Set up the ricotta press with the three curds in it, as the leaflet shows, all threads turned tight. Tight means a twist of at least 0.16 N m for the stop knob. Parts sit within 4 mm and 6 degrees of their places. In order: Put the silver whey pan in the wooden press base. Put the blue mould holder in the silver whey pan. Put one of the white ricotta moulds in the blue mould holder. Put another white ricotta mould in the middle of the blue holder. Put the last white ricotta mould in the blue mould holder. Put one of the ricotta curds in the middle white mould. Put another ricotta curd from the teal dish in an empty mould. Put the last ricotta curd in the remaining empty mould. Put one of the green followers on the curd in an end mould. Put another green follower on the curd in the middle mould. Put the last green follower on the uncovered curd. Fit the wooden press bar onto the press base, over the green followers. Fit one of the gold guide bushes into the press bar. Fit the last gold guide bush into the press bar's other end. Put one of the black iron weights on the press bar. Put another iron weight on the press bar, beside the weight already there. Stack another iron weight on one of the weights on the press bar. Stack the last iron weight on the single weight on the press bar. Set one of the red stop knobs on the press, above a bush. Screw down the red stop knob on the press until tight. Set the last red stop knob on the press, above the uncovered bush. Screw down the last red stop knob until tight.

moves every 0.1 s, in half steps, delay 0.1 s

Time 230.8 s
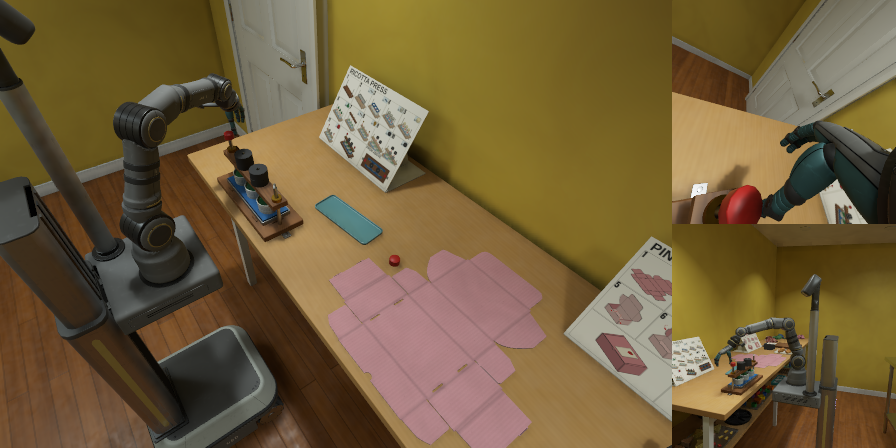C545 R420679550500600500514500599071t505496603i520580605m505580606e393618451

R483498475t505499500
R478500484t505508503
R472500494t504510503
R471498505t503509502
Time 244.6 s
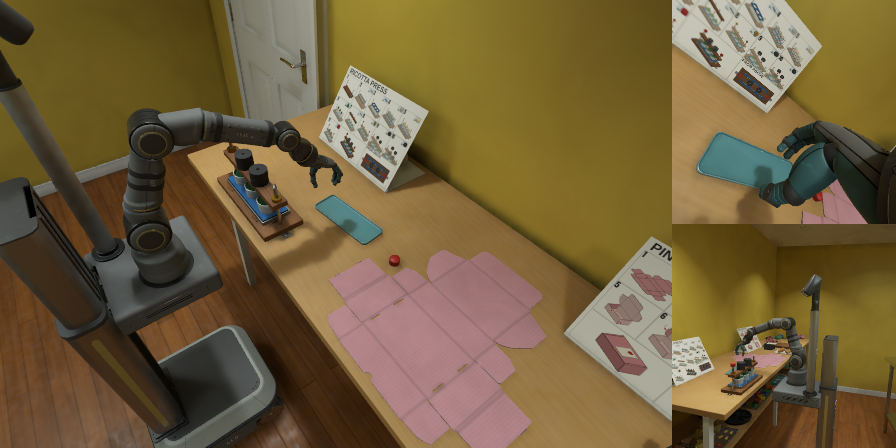C545 R496688483499600500596501530044t512511604i520568605m505568606e402618443

R612546413500522500500
R610548413500522500500
R608550411500520497500
R606552411500518497500
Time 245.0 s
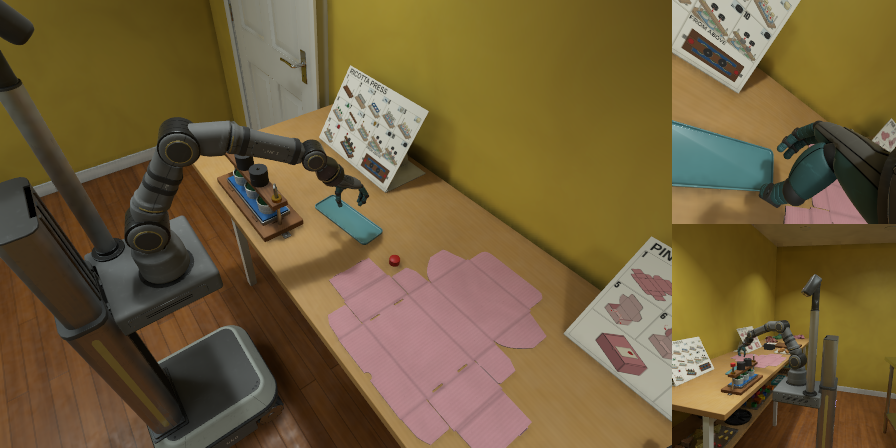C545 R515695469499600500598501518044t512511604i520568605m505568606e415625444

R603554408500516497500
R600556407
R596558405499506498500
R587556410
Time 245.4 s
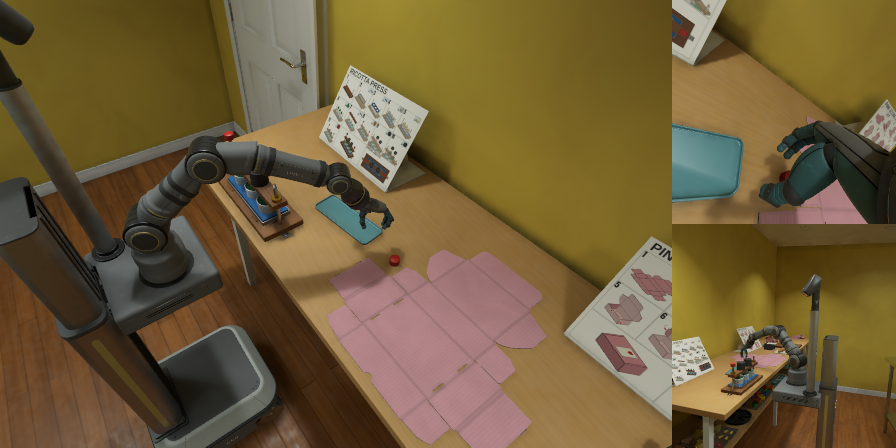C545 R531704454499600500600501509044t512511604i520568605m505568606e429635442

R574550420
R554544438
R534538459
R516528478
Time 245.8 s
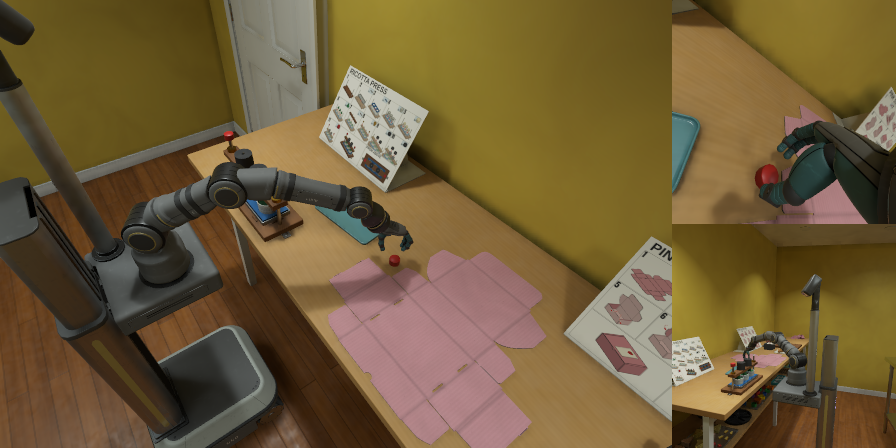C545 R543713442499600500600501509044t512511604i520568605m505568606e440649436

R507516492
hold
hold
hold
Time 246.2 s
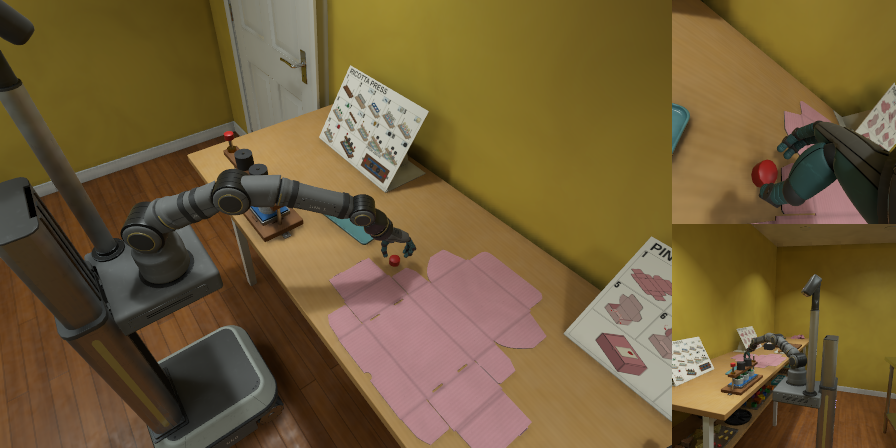C545 R544716440500600500600500509044t512511604i520568605m505568606e442653434

hold
hold
R498498501
hold
hold
R498500501
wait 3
